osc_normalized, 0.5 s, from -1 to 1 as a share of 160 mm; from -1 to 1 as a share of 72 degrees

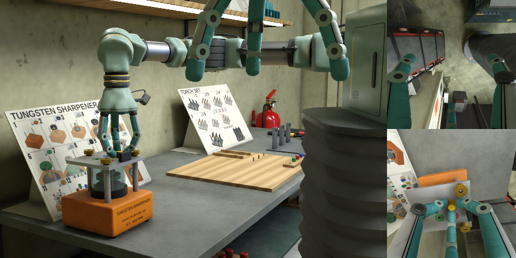R 607 -186 180, 0 1 -100, -35 94 0, 19, tips 0 -17 147, 15 9 146, -15 8 147. L 346 359 386, 0 0 -100, 0 -100 0, 142, tips 0 82 147, 71 -41 147, -71 -41 147. Base. Camera 411 849 397, 2 -99 -16, -100 -2 0

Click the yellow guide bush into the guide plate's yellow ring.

[-0.004, -0.008, 0.050, 0.000, 0.000, 0.000, 0.72, 0.000, -0.006, -0.007, 0.000, 0.000, 0.000, -0.006, 0.003, -0.007, 0.000, 0.000, 0.000, 0.000, 0.000, 0.000, -1.00, 0.000, 0.000, 0.000, 0.000, 0.000, 0.000, 0.000, 0.000, 0.000, 0.000, 0.000, 0.000]
